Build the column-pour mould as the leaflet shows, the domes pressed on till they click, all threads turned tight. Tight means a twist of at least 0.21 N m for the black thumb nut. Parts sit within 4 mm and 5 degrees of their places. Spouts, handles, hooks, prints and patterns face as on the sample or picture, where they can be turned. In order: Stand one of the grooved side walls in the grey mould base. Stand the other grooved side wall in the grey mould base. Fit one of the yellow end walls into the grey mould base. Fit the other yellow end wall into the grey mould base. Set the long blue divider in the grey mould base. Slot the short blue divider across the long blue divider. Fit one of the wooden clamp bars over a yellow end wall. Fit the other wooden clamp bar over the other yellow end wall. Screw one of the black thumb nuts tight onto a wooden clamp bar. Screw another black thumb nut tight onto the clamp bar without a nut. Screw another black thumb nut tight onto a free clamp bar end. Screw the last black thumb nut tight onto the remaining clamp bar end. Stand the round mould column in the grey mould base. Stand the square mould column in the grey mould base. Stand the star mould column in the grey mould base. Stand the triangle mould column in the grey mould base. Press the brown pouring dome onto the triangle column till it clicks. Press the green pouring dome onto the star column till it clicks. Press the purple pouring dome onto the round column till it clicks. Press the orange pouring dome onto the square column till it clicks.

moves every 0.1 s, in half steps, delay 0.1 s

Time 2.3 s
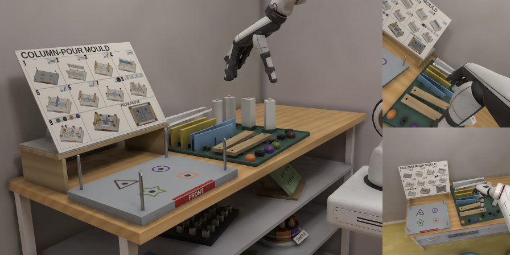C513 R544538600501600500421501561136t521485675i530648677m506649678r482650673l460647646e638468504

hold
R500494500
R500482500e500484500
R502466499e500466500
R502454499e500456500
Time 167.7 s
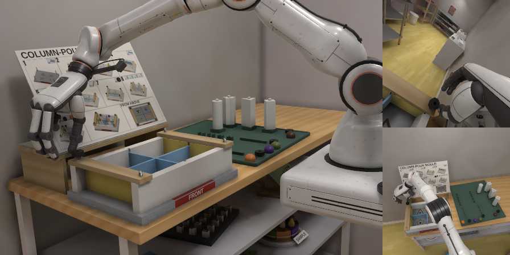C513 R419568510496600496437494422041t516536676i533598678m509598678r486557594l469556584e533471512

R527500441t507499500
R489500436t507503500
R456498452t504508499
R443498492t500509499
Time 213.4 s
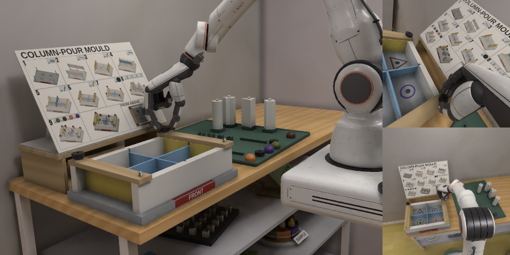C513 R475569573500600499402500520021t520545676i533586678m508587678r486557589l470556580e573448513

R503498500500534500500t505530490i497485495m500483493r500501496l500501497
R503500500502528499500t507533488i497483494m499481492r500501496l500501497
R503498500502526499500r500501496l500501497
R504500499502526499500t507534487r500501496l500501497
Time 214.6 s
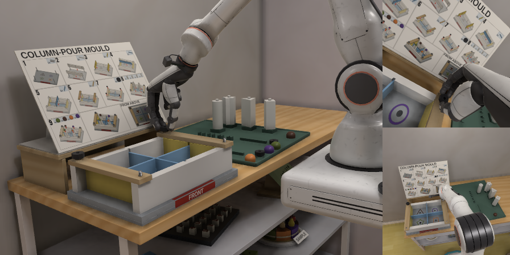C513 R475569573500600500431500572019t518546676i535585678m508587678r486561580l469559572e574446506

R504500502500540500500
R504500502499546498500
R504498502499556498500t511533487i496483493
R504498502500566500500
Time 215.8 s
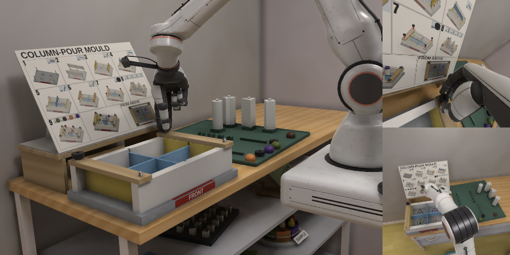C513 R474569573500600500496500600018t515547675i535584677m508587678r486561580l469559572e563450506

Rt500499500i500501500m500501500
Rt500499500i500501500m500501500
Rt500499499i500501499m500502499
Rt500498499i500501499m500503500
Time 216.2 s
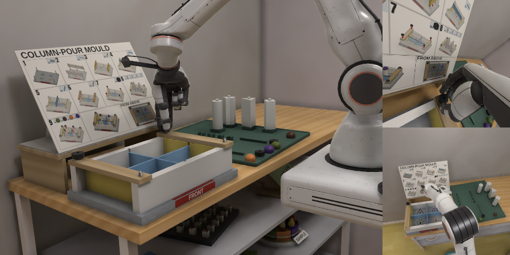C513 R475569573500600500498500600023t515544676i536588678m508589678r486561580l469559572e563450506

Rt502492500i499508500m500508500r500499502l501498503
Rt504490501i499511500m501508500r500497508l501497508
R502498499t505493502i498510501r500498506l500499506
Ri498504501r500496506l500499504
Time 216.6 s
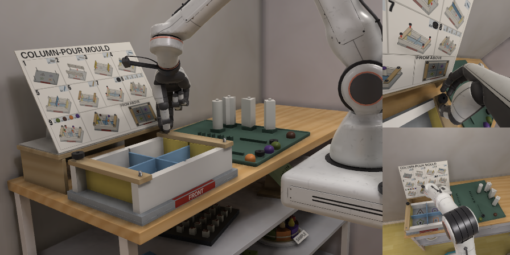C513 R475569573500600500498500600040t518536676i535596677m508597678r486559585l470556577e562450506

Rr500497505l500500502
Rt501501500l501500502
Rr500500503l501500502
Rr500501502l501500502
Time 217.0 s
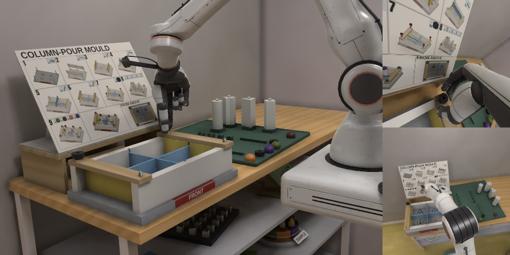C513 R475569573500600500498500600042t520535677i533598679m509598678r486556591l469556581e562450506

Rt501500500r500501502l500500502
Rr500501502l500500503
hold
R503496500t500503499i500497499m500499499l501499502
R503490500t501510498i500494499m500495499r500500498l501500499
R506484501500498500500t500503500i500497500m500499500r499500500l501499500
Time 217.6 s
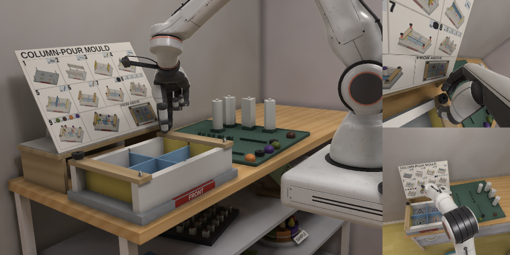C513 R475569573500600500498500600040t521536676i533597678m509597677r486557593l470556584e563450506

R512480504500494500500t501511498i499495499m500495499r500500498l500500498
R519482506500488500500t499496501i500502500m500501501r500500501l500500501
R527484510500484500500r500500501l500500501
R535488515500480500500m500502501
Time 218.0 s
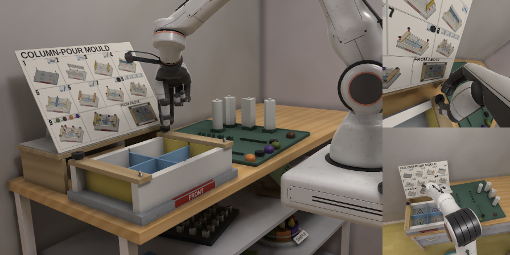C513 R478565574500600500492500600031t522542676i533594677m509594677r486557593l470556584e568448505

R543494519500474500500
R548502520500468500500
R555508522500464500500
R556512524501466502500
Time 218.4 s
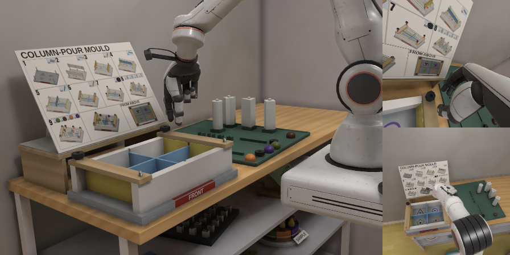C513 R487565578501600500471500596037t521537677i533596678m509596678r486557594l470556585e578445504

R556514524501466502500
R552514522500468500500
R542508517500474500500
R534506513500478500500
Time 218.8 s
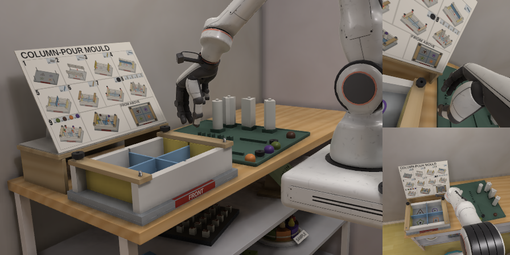C513 R498568583500600500448500585037t521537677i533596678m509596678r486557594l470556585e584444503

R531506512500480500500
R528506512500482500500
R524506510500486500500
R523504508500488500500
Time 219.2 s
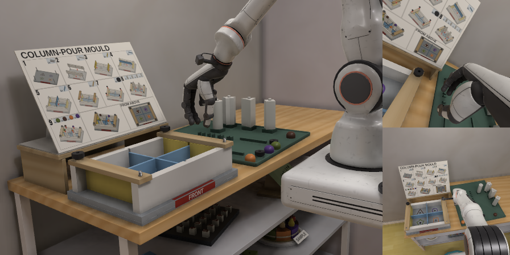C513 R504570586500600500436500577037t521537677i533596678m509596678r486557594l470556585e586443503

R523504508500486500500
R521504509500486500500
R521506509500486500500
R524506510500484500500
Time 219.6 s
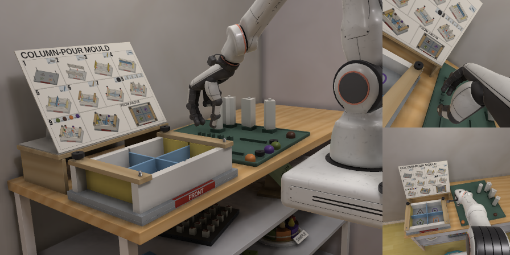C513 R508571588500600500429500571037t521537677i533596678m509596678r486557594l470556585e586443504

R527506510500484500500
R527506510500484500500
R528506512500482500500
R538510515500474500500
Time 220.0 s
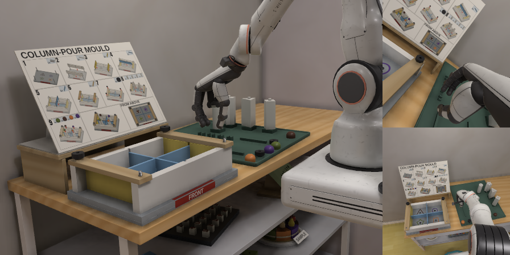C513 R513572590500600500421500562037t521537677i533596678m509596678r486557594l470556585e587444506

R547512521500468500500
R553514523500464500500
R555514525500464500500
R556518524500464500500
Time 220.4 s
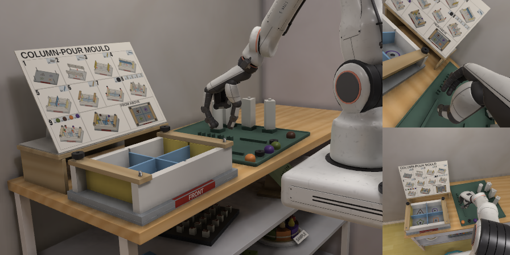C513 R523575594500600500409500541037t521537677i533596678m509596678r486557594l470556585e587445514

R556516524500464500500
R556516524499462498500
R555516522499464498500
R552514522499468498500
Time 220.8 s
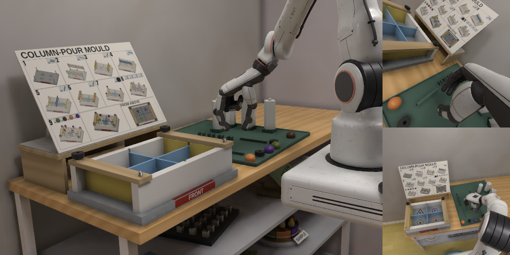C513 R535578600499600500401499515037t521537677i533596678m509596678r486557594l470556585e588448524

R548512520499470498500
R538510515500474497500
R530510511500480497500
R520506508499486498500
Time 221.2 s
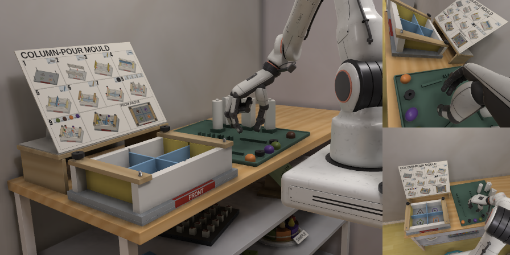C513 R544581604499600500400499493037t521537677i533596678m509596678r486557594l470556585e590452532

R513504505499492498500
hold
hold
R502498499
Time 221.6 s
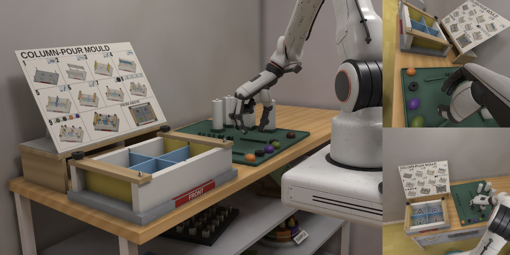C513 R546582605500600500401500488037t521537677i533596678m509596678r486557594l470556585e590453534

R502498499
R500498497500498500500
R498498497
R494498499 B498499500
R490500500 B496497500
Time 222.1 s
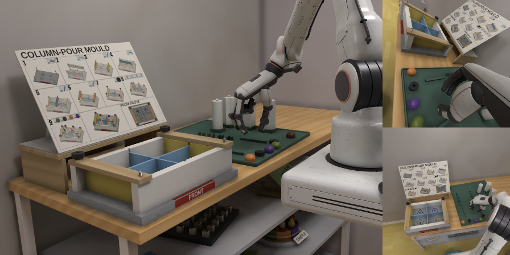C513 R546582605500600500401500487037t521537677i533596678m509596678r486557594l470556585e590453534

R487500499 B494496500
R484498499 B493495500
R480498499 B492494500
R477498499 B491493500
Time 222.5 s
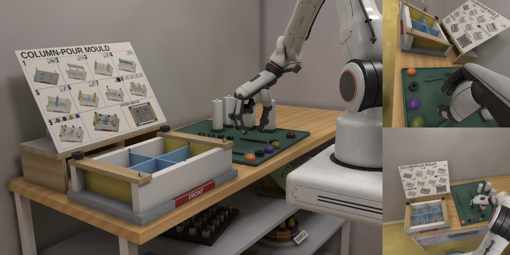C513 R546582605500600500401500487037t521537677i533596678m509596678r486557594l470556585e592453535

R476498500 B490493500
R473498500 B489492500
R470498499 B488491500
R470498499 B487491500
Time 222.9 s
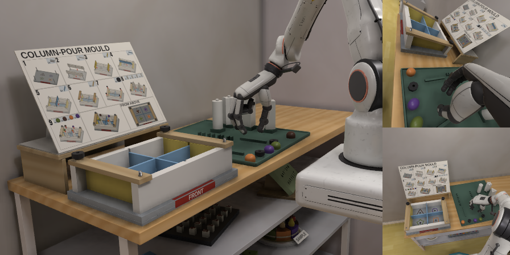C513 R546582605501600500401500487037t521537677i533596678m509596678r486557594l470556585e596454535

R470498499 B487491500
R467498499 B487490500
R467498499 B487490500
R467498499 B487491500
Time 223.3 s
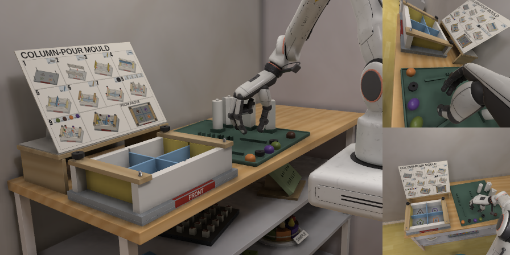C513 R546582605500600500401500487037t521537677i533596678m509596678r486557594l470556585e600455536

R470498499 B487491500
R472498498 B488492500
R473498500 B489492501
R476498500 B490493500
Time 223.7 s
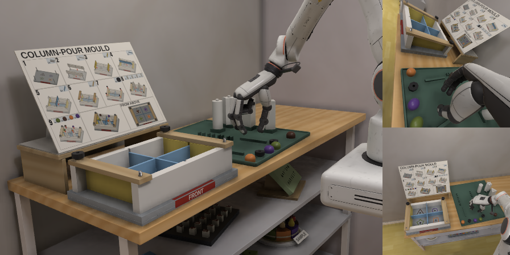C513 R546582605500600500401500487037t521537677i533596678m509596678r486557594l470556585e604456536

R478498501 B491493500
R484498499 B492494500
R486498498 B494495500
R489498498 B495497500
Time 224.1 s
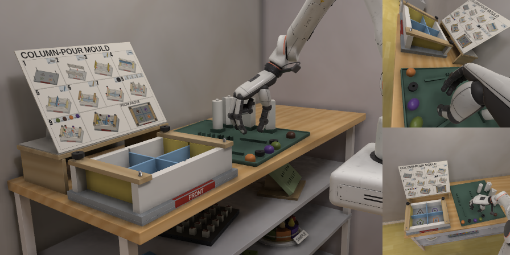C513 R546582605500600500401500487037t521537677i533596678m509596678r486557594l470556585e607456536

R492498499 B497498500
hold
hold
hold
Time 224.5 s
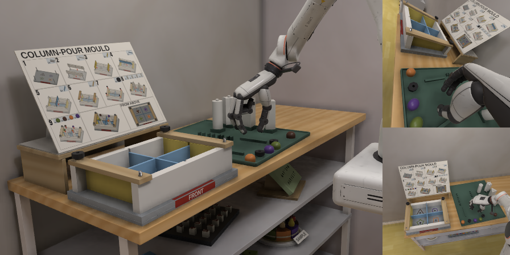C513 R546582605500600500401500487037t521537677i533596678m509596678r486557594l470556585e607456536

hold
R508500501500496500500
R515502504500490500500
R527506510500484500500
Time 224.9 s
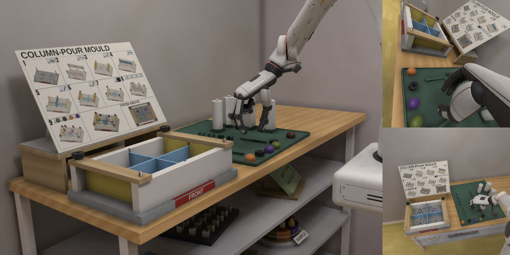C513 R547582606500600500401500484037t521537677i533596678m509596678r486557594l470556585e607457538

R538508515500476500500
R550512519500470500500
R554514521500466500500
R550514519500468500500
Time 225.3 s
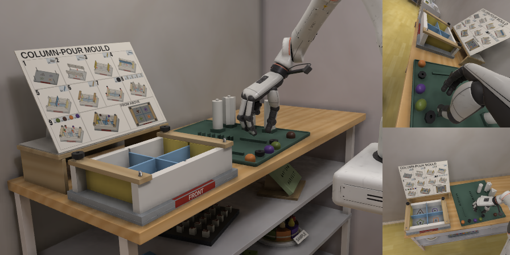C513 R557585610499600501407500463037t521537677i533596678m509596678r486557594l470556585e609461545

R543512516499472498500
R533508511499480498500
R519504506499488498500
R511500502
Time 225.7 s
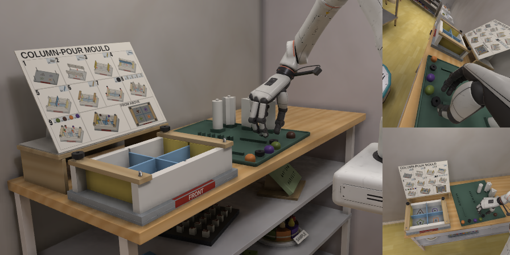C513 R564587612499600500414499449037t521537677i533596678m509596678r486557594l470556585e610466550

hold
R500498497
hold
hold
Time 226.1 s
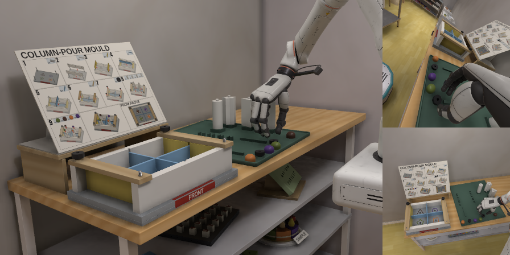C513 R564587613500600500414500449037t521537677i533596678m509596678r486557594l470556585e610466550

hold
R500498497
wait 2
R500494497500504500500
R500490497500508500500
R500484497500516500500
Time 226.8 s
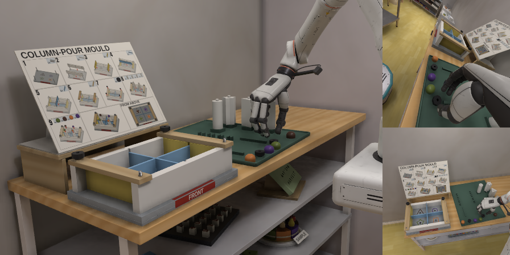C513 R564586612500600499413500451037t521537677i533596678m509596678r486557594l470556585e610465549

R500478497500524500500
R502470496501532502500
R502466496503536500500
R502466496502538499500
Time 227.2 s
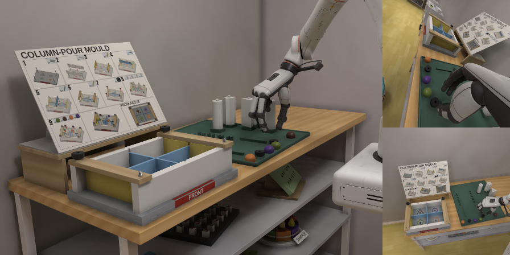C513 R564581612500600500404500472037t521537677i533596678m509596678r486557594l470556585e613459543

R500466497500538500500
R502468499501538502500
R503470498501536502500
R502476496501536502500
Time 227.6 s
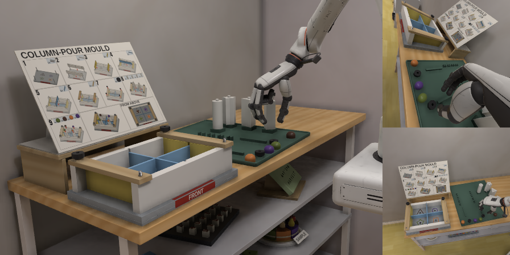C513 R564574612500600500400500500037t521537677i533596678m509596678r486557594l470556585e615453533

R500482497500538500500
R500488497500538500500
R500494497502536499500
R500498497503536500500
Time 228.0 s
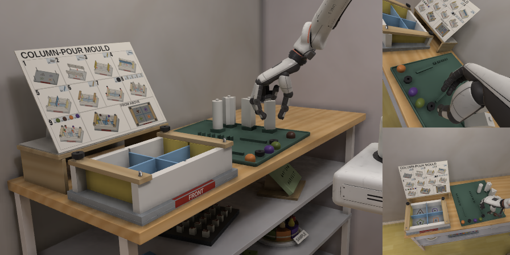C513 R564572612500600499404500529037t521537677i533596678m509596678r486557594l470556585e616449525

R500498497503536500500
R500498497500536500500
R500498497500536500500
R500498497502536499500
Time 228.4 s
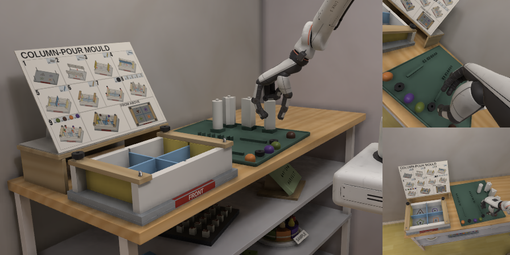C513 R564572612499600499416500554037t521537677i533596678m509596678r486557594l470556585e617447518

R500498497502536499500
R500498497502538499500
R500498497502538499500
R500498497502532499500
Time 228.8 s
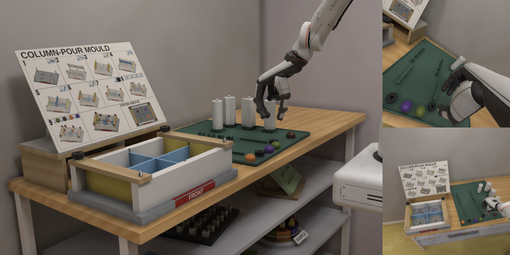C513 R565572612500600500434500575037t521537677i533596678m509596678r486557594l470556585e617445512

R500498497500528500500
R502500499500526500500
R502498499502522499500
R500500497502518499500
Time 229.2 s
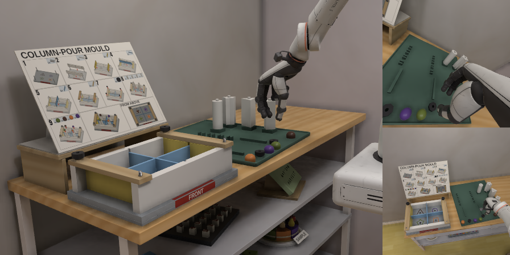C513 R565572612500600500450500587037t521537677i533596678m509596678r486557594l470556585e617444510

R500500497500516500500
R502500499500516500500
R502498499500518500500
R502498499500518500500
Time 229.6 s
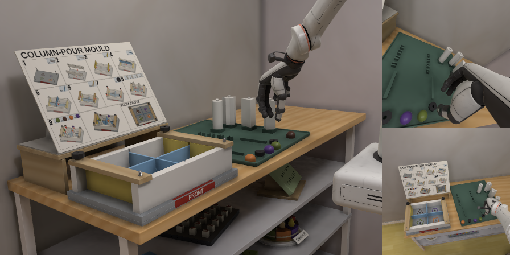C513 R564572611499600500461500592037t521537677i533596678m509596678r486557594l470556585e616444508

R502498499500518500500
R502498499500518500500
R502498499499522498500
R502500499499526498500
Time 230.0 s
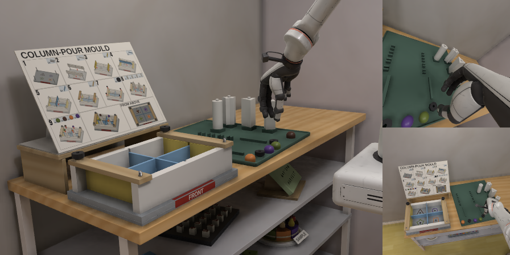C513 R565572611499600499475500597037t521537677i533596678m509596678r486557594l470556585e616444508

R500498500502530499500
R501498502502534499500
R500498500500538500500
R502500499500538500500
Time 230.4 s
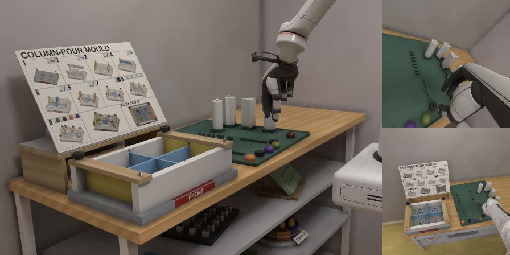C513 R565572611499600500500500600037t521537677i533596678m509596678r486557594l470556585e613444508

R500500497500538500500
R500500497500538500500
R502502499499536498500
R502508499499536498500
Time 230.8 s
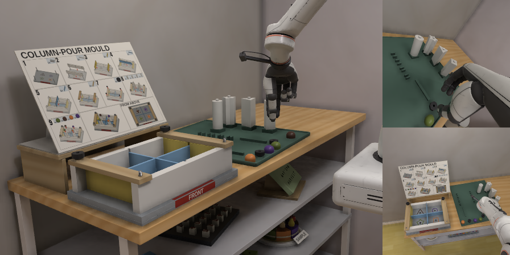C513 R565572611499600500528500596037t521537677i533596678m509596678r486557594l470556585e610445511

R499512498500538500500
R500520497500538500500
R500526497499536498500
R502530499499536498500
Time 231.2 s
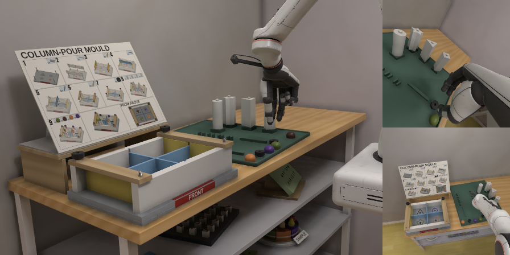C513 R565576611500600501554500584037t521537677i533596678m509596678r486557594l470556585e603448517

R502532499500538500500
R502532499500536500500
R500530497497534500500
R502526499498532501500
